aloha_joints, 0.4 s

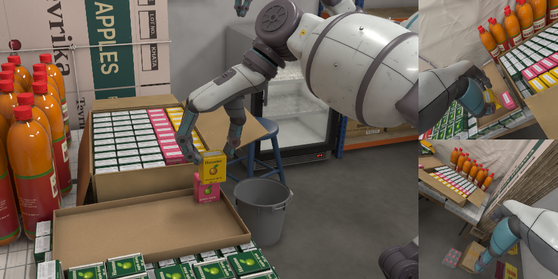R joints -25 79 107 119 96 -98 19, 451 -559 428, 0 0 -100, 100 0 0, 119, tips 21 -14 152, 30 130 154, 6 130 155. L joints 130 38 -81 107 61 -87 69, 793 69 269, 3 0 -100, -100 -3 -3, 42, tips 21 -27 153, 34 -90 154, 9 -90 154. Torso joints 315. Base. Camera 992 775 622, -24 -88 -41, -96 26 0
[2.269, 0.669, -1.418, 1.869, 1.070, -1.515, 1.211, 0.35, 0.021, -0.027, 0.153, 0.034, -0.090, 0.154, 0.009, -0.090, 0.154, -0.438, 1.378, 1.863, 2.081, 1.679, -1.716, 0.329, 1.00, 0.021, -0.014, 0.152, 0.030, 0.130, 0.154, 0.006, 0.130, 0.155, 0.315, 0.000, 0.000, 0.000]

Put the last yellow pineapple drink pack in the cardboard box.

[2.289, 0.523, -1.412, 1.770, 1.077, -1.534, 1.219, 0.23, 0.021, -0.036, 0.151, 0.033, -0.086, 0.153, 0.009, -0.086, 0.153, -0.438, 1.376, 1.862, 2.084, 1.679, -1.715, 0.329, 1.00, 0.021, -0.014, 0.152, 0.030, 0.130, 0.154, 0.006, 0.130, 0.155, 0.316, 0.000, 0.000, 0.000]
